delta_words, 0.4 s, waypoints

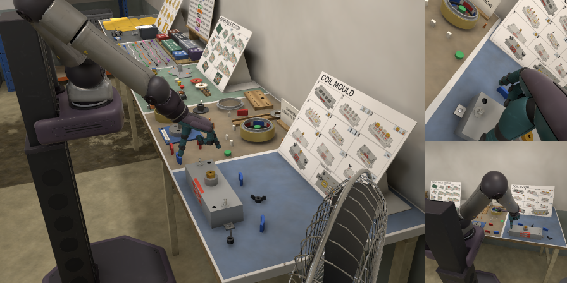R -61 599 1105, 1 100 0, 95 0 32, 72, tips 15 -12 123, 15 106 124, 6 44 74, -10 40 66, -22 39 59. Base. Camera 706, -2 46 89, 100 4 0

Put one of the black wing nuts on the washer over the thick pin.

R right 23 up 8 near 16 close 30t500521501i500476502m500500499r500500499l500500500 B500500500
